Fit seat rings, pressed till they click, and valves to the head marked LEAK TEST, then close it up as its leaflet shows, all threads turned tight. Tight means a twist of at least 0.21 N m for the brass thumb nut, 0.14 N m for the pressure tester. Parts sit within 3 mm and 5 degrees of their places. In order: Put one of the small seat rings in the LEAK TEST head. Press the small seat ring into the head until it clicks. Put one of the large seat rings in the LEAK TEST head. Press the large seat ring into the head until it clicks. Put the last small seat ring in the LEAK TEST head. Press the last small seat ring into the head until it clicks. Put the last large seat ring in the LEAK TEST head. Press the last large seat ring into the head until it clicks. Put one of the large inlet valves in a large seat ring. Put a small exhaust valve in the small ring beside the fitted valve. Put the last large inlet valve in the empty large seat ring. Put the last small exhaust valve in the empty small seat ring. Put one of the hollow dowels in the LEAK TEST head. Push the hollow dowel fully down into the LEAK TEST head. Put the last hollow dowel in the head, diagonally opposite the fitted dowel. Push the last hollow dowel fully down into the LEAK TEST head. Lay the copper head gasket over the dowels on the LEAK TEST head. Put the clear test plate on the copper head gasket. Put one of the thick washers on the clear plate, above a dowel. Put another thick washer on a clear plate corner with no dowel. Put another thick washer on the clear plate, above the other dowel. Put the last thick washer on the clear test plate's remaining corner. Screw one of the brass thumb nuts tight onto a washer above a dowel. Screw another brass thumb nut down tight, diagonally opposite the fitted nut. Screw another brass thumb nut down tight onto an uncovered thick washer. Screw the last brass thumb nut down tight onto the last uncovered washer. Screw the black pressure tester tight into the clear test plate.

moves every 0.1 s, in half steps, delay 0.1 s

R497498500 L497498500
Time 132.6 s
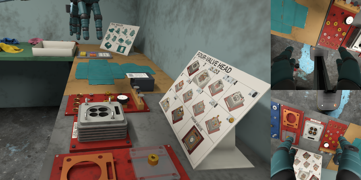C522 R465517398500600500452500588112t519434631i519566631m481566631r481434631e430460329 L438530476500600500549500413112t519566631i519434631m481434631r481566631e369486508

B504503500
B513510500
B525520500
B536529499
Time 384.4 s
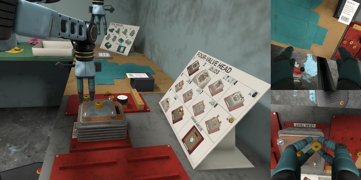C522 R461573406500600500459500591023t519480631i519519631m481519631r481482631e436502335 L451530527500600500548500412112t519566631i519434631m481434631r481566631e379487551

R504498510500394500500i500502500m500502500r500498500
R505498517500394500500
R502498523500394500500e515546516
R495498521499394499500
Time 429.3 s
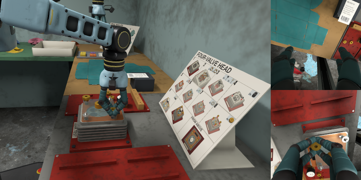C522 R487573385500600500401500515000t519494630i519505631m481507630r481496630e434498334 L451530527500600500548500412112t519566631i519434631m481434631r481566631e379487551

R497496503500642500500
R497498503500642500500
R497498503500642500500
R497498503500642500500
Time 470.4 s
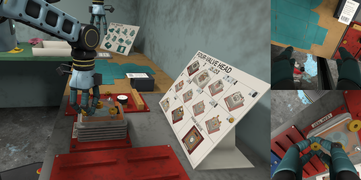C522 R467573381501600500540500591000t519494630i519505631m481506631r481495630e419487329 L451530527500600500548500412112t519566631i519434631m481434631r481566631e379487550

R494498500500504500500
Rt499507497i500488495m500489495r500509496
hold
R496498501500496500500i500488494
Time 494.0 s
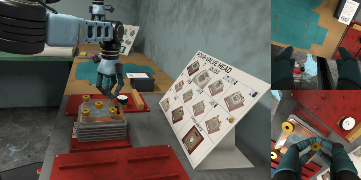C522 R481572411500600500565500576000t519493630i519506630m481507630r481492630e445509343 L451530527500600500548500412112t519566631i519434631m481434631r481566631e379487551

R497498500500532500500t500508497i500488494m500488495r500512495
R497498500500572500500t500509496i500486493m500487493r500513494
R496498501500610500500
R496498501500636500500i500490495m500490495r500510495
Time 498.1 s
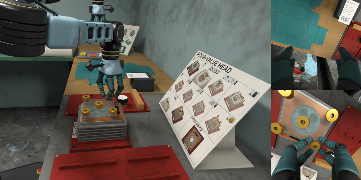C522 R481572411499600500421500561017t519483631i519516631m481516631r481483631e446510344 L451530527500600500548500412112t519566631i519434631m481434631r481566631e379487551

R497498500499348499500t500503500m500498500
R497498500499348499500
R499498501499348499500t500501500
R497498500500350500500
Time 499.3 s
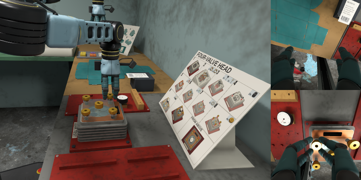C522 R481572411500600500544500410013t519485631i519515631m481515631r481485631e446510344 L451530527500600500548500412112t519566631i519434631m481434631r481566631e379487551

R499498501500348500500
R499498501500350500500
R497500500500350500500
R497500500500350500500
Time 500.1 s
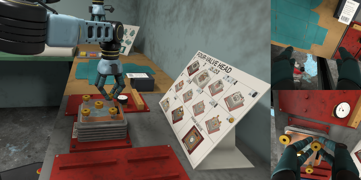C522 R481572411500600500578500562013t519485631i519515631m481515631r481485631e445510344 L451530527500600500548500412112t519566631i519434631m481434631r481566631e379487551

R497498500500446500500
hold
hold
hold
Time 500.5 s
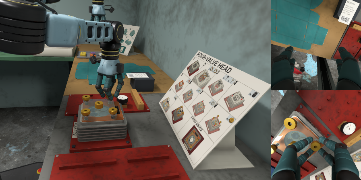C522 R481572411500600500553500585013t519485631i519515631m481515631r481485631e445510344 L451530527500600500548500412112t519566631i519434631m481434631r481566631e379487551

R499500501500514500500t500505500i500494500m500495500r500506500
R499500501500534500500
R499498501500574500500t500505500m500495500e506498506
R497498500500612500500t500505500i500494500m500499500r500506500
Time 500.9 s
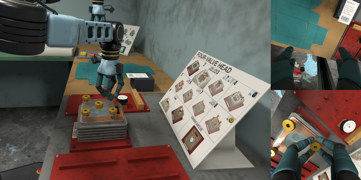C522 R481572411500600500567500574004t519490631i519510631m481511631r481489632e446510344 L451530527500600500548500412112t519566631i519434631m481434631r481566631e379487551

R497498500500638500500t500505500i500494500r500506500
R496498501500648500500t500502499i500497499m500497499r500503499
R496498501500650500500t500505497i500493496m500490496r500507496
R497498503500652500500t500508495i500487492m500485493r500512492
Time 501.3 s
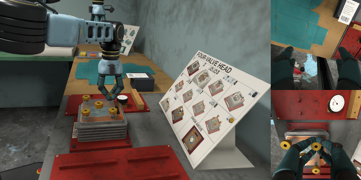C522 R481572411500600500600500500000t519493631i519507631m481509631r481494631e446510344 L451530527500600500548500412112t519566631i519434631m481434631r481566631e379487551

R497498503499652499500t500510495i500485492m500483492r500515492
R497498503499652499500t500509496m500485493r500514493
R497496503499652499500
R496496501501652499500m500485493e501496501
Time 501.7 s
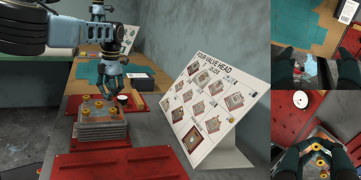C522 R481572411500600500563500422000t519494630i519505630m481508630r481496630e446510344 L451530527500600500548500412112t519566631i519434631m481434631r481566631e379487551

R496496501501652499500
R496496501501652499500i500486493
R496498501500652500500
R496498501500652500500
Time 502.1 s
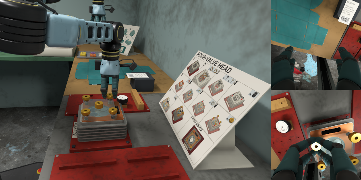C522 R482572411500600500478500402000t519494630i519505630m481507630r481496630e445510343 L451530527500600500548500412112t519566631i519434631m481434631r481566631e379487551

R496498501500652500500
R496496501500652500500
R496498501500652500500
R494498503500652500500
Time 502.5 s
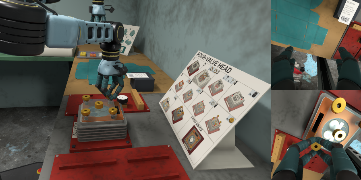C522 R482572411500600500410500456000t519494630i519505630m481507630r481496630e445510343 L451530527500600500548500412112t519566631i519434631m481434631r481566631e379487551

R494498503500652500500e504498504
R496498504500652500500
R497496503500652500500
R497498503500650500500
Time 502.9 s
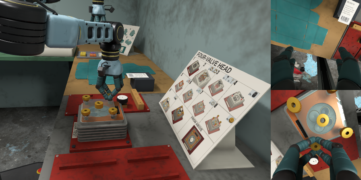C522 R482572411500600500410500543000t519494630i519505630m481507630r481496630e445510344 L451530527500600500548500412112t519566631i519434631m481434631r481566631e379487551

R497498503500650500500
R497498503500652500500
R496496501500652500500
R496498501500644500500
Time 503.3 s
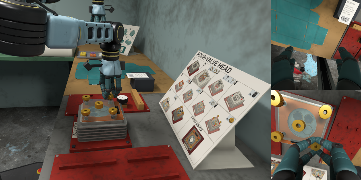C522 R482572411500600500477500597000t519494630i519505630m481507630r481496630e445511344 L451530527500600500548500412112t519566631i519434631m481434631r481566631e379487551

R496498501500602500500
R497498503500554500500
hold
hold
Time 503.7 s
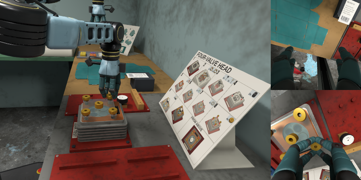C522 R482572411500600499521501598000t519494630i519505630m481507630r481496630e445511344 L451530527500600500548500412112t519566631i519434631m481434631r481566631e379487551

hold
R494496503500486500500t500506497i500491495m500489495r500508495
R494496503500466500500t500501499i500498499m500497499r500501499
R496496501500424500500t500493501i500508501m500507501r500491501
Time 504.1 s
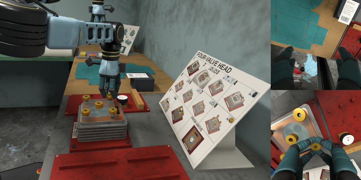C522 R482572411500600500515500599000t519493630i519506630m481507630r481494630e445511344 L451530527500600500548500412112t519566631i519434631m481434631r481566631e379487551

R496498501500386500500t500492501i500509501m500508501r500491501
R496498501500360500500m500509501r500491501
R496498501500350500500m500507500r500494500e503494500
R499498501500350500500m500502500r500498500
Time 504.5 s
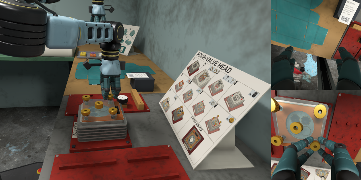C522 R481572411500600500446500584012t519486631i519514631m481514631r481485631e445511344 L450530527500600500548500413112t519566631i519434631m481434631r481566631e379487551

R500498500500348500500
R499498499500348500500r500501500
R497498500500348500500
R497498500500348500500
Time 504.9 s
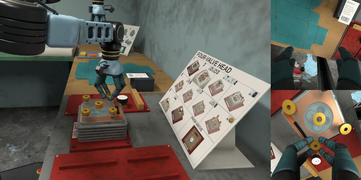C522 R481572411500600500401500510013t519486631i519514631m481515631r481485631e445510344 L451530527500600500548500412112t519566631i519434631m481434631r481566631e379488550

R497500500500348500500
R497500500500348500500
R497500500500350500500
R497498500500350500500
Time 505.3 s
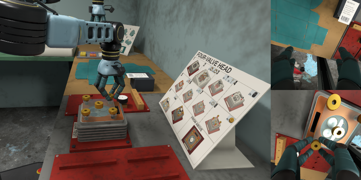C522 R481572411499600500430500429013t519485631i519515631m481515631r481485631e446510344 L451530527500600500548500412112t519566631i519434631m481434631r481566631e379488550

R497498500501350499500
R497498500501348499500
R497498500501348499500e503494503
R497498500499348499500
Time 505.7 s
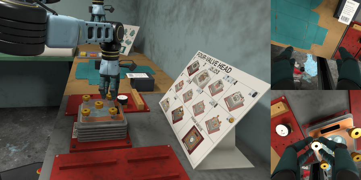C522 R481572411500600500511500401013t519485631i519515631m481515631r481485631e445510344 L451530527500600500548500412112t519566631i519434631m481434631r481566631e379487550

R499498501499348499500
R499498501500348500500
R499498501500348500500
R497498500500350500500
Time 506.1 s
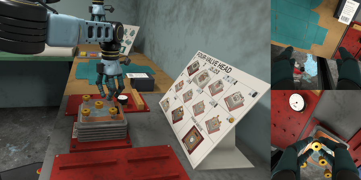C522 R481572411500600500585500447013t519485631i519515631m481515631r481485631e446510344 L451530527500600500548500412112t519566631i519434631m481434631r481566631e379487551

R497498500500350500500
R497498500500348500500
R497498500500348500500
R497500500500348500500
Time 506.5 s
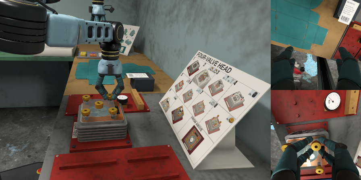C522 R481572411500600500594500533013t519485631i519515631m481515631r481485631e445510344 L451530527500600500548500412112t519566631i519434631m481434631r481566631e379487551

R497500500500356500500
R497500500500398500500
R499498501500446500500
hold
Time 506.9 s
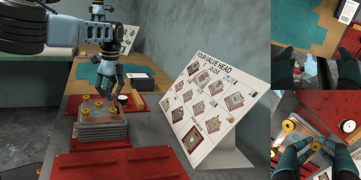C522 R481572411500600500554500584013t519485631i519515631m481515631r481485631e445510343 L451530527500600500548500412112t519566631i519434631m481434631r481566631e379487551

hold
hold
R497498500499514499500t500505500i500495500m500495500r500505500
R497498500499534499500
R497500500500574500500t500505500i500495500r500505500e504498504
